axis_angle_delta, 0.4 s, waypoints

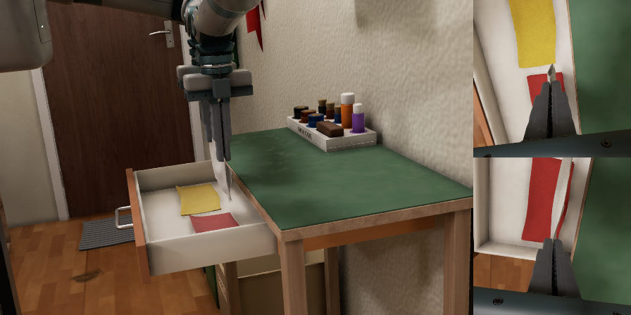R 447 -158 871, -2 0 -100, 100 1 -2, 2. L 452 14 871, -3 0 -100, 100 2 -3, 2. Base. Camera 269 -1246 1176, 18 95 -27, 97 -21 -9

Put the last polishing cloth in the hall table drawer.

right position: -13.8 -3.0 -7.6; rotation: -0.01 1.00 0.01 5.2; gripper: 0.0
left position: -13.8 -3.0 -7.6; rotation: 0.00 1.00 0.00 4.6; gripper: 0.0
base: 0.0 0.0 0.0
